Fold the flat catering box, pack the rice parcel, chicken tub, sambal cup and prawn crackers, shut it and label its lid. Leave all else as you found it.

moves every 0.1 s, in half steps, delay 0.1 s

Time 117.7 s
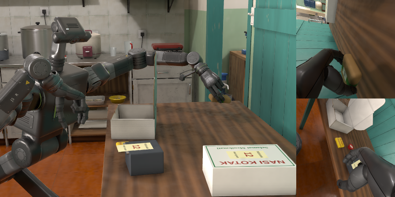C514 R437594565513599488568500573050t515514625i524579625m507579625r490540566l479539560e365599530 L580610714561579500502498600071t515500625i524413625m507413625r490458558l478458552e485571766

L391478555502506516500
L391478555502506516500
L390478553503506517500
L388478550502508518500
L385476541502508518500e459574516
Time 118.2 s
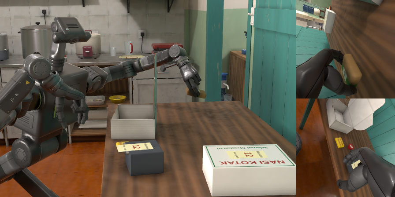C514 R437594565513599488568500573050t515514625i524579625m507579625r490540566l479539560e366599529 L551606728550587498508498600071t515500625i524413625m507413625r490458558l478458552e468592780

L382476533503506517500e466564509
L380476523503506517500t498493500i499504500e469554506
L379476516503506517500e472548503
L377476512502508518500
L377474509502508518500
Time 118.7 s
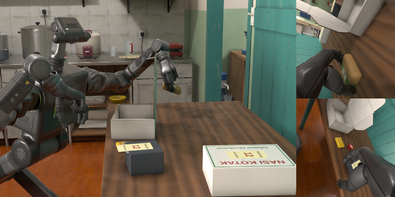C514 R437594565512599488568500573050t515514625i524579625m507579625r490540566l479539560e366599530 L525602733539592497513498599071t514500624i524413625m507413625r490458558l478458552e461604782

L378476508502508518500t501493501
L378476508503506517500e470516508
L378476508503506517500e456500516
L377478506502508518500e451492519
L378476508502508518500e448490519
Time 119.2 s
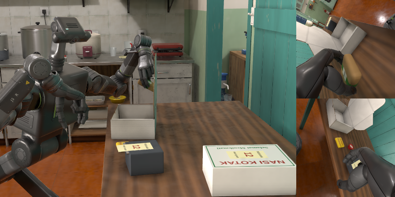C514 R437594565512599488568500573050t515514625i524579625m507579625r490540566l479539560e366599530 L495597734527596496518499598071t514500624i524413625m507413625r490458558l478458552e454611783

L387478507502508518500e449490518
L424482504e463490512
hold
L494496500
hold
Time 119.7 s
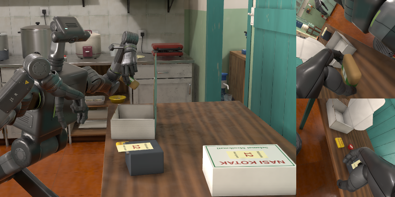C514 R436594565513598488568500573050t515514625i524579625m507579625r490540566l479539560e365599530 L476594735518598496522500597071t515500624i524413625m507413625r490458558l478458552e444609786

hold
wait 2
L499498499
L500498497
hold
hold
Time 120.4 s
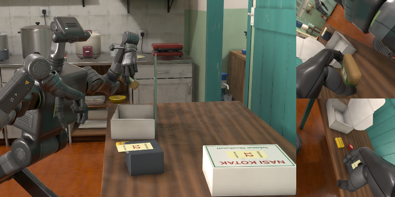C514 R436594565513598488568500573050t515514625i524579625m507579625r490540566l479539560e365599530 L476594735517598496523500597071t515500624i524413625m507413625r490458558l478458552e444609786

hold
R497496500 L497494500
R497486500e499490501 L497484500e503490500
R496470501499500499500e499476504 L496472501e501476501
R496456501e494460509 L496458501e500462503
R496450501e493450510 L496450501499500499500e500454503
R497442500e497446509 L497440500e506448503
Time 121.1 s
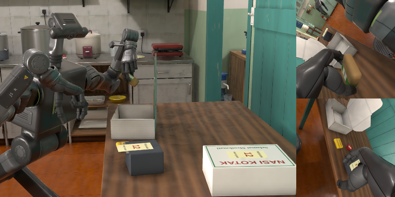C514 R436587565513598488568500573050t515514625i524579625m507579625r490540566l479539560e365592531 L476588736517598496523500597071t515500624i524413625m507413625r490458558l478458552e445602786

R500442500e503450508 L500440500e510448501
R501442499e502450507 L501442499e510446501
R501450499e497454509 L501450499e504450501
R500452497e494454509 L499452499e501452501
R500454500e494454509 L499452499e501452501
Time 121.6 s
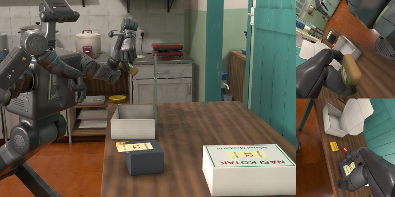C514 R436575566513598488568500573050t515514625i524579625m507579625r490540566l479539560e365582532 L476575736518598495523501597071t515500624i524413625m507413625r490458558l478458552e446592787

R500458500e493456507 L499454499e499454501
R501458499e494456509 L501454499e501454501
R503456497e496456507 L501454499e501454501
R501458499e496458507 L501456499e500454500
R501458499e496458507 L501454499e500454500
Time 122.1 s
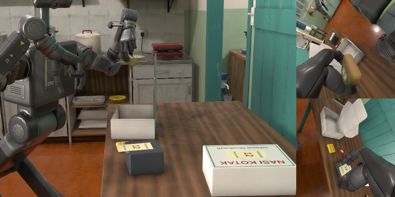C514 R436563566513598488568500573050t515514625i524579625m507579625r490540566l479539560e364568535 L475563736518598495523501597071t515500624i524413625m507413625r490458558l478458552e446579787

R501456499e496454507 L503452497e500450500
R503452497e497452506 L503450497501500501500e501448501
R503456497e497456506 L501454496e501452501
R501456496e500458506 L500454497e501454501
R500464497501500501500e497462506 L501460499e497460500
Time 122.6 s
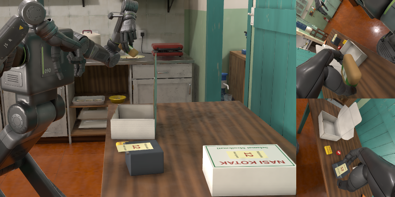C514 R436553565513598488568500573050t515514625i524579625m507579625r490540566l479539560e364559536 L476553736517598496523500597071t515500624i524413625m507413625r490458558l478458552e447569787

R501472499e492464506 L501468499e493466499
R501486499e493478504 L501482499
hold
hold
R501496499
